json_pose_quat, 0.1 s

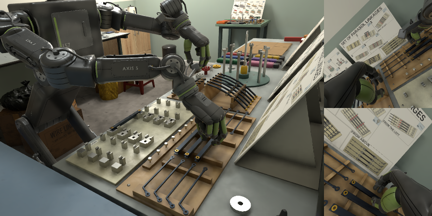R 701 -71 43, 0 0 -100, 100 0 0, 16, tips 15 31 124, 24 63 126, 7 62 125, -10 40 66, -21 39 60. L 541 161 174, 0 0 -100, -100 -1 0, 14, tips 15 -32 124, 24 -61 125, 6 -61 125, -10 -40 66, -21 -39 59. Base. Camera 934 -618 420, -52 74 -43, 83 56 -6
{"right": {"position": [0.701, -0.071, 0.043], "rotation": [0.002, 0.706, 0.708, 0.001], "gripper": 0.016, "thumb": [0.015, 0.031, 0.124], "index": [0.024, 0.063, 0.126], "middle": [0.007, 0.062, 0.125], "ring": [-0.010, 0.040, 0.066], "little": [-0.021, 0.039, 0.060]}, "left": {"position": [0.541, 0.161, 0.174], "rotation": [0.001, 0.710, -0.704, 0.000], "gripper": 0.014, "thumb": [0.015, -0.032, 0.124], "index": [0.024, -0.061, 0.125], "middle": [0.006, -0.061, 0.125], "ring": [-0.010, -0.040, 0.066], "little": [-0.021, -0.039, 0.059]}, "base": [0.000, 0.000, 0.000]}

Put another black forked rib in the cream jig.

{"right": {"position": [0.702, -0.071, 0.028], "rotation": [0.001, 0.709, 0.705, 0.000], "index": [0.024, 0.062, 0.126]}, "left": {"index": [0.024, -0.061, 0.126], "middle": [0.006, -0.061, 0.126], "ring": [-0.010, -0.040, 0.067], "little": [-0.021, -0.039, 0.060]}}
